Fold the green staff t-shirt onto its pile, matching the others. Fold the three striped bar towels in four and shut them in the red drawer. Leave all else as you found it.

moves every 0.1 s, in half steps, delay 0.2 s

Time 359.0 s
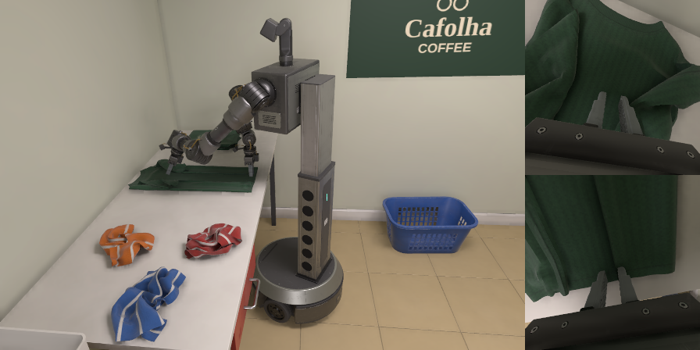C527 R477724689501600500514499599020e465631743 L359722702452588498497500600023e420666639

R498480494500502500506e500502500 L490474497500506503506
R500464500 L491456504500506503500
R502448506500500500504 L492438513500506503500
R502434516e482434513 L495422523e507500537
R504430527e480416520 L498416531501504502500
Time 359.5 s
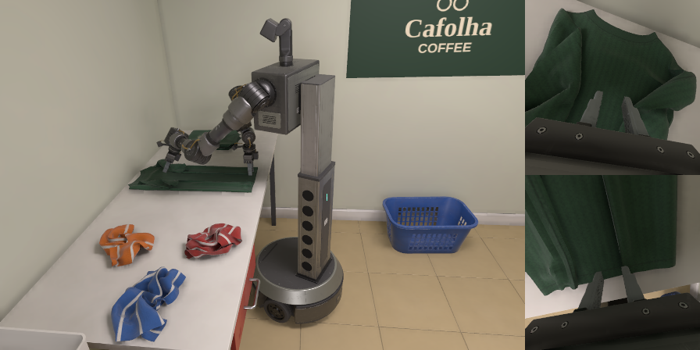C527 R477716688501600500514500599036e464629743 L357712702450587501502501600033e419665640

R504430534e482408520 L498418536500504503500
R507438537500500500500e489420525 L497424537500506503503
R504452534e494440526 L496440535500506503500
R504468527 L495456528500504503500
R503484515 L496476515
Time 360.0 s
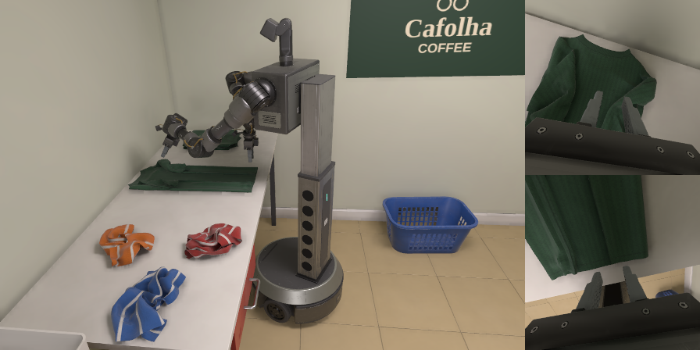C527 R478702695500600500514500599036e460609748 L356695710449586503506500600036e421663653

L499490506
hold
hold
hold
hold
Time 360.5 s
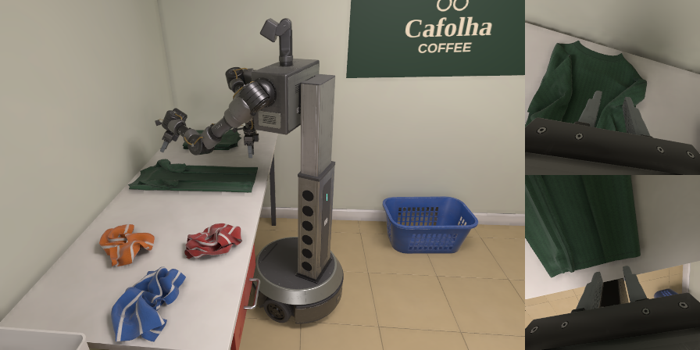C527 R478699697501600500514500599036e460607750 L356692712448585503507501600036e421662655

hold
L501498504501502502500
L503494515504502502500
L508488531505504504500
L513482550508508504500e491482511
L520478567511512505500e486476515
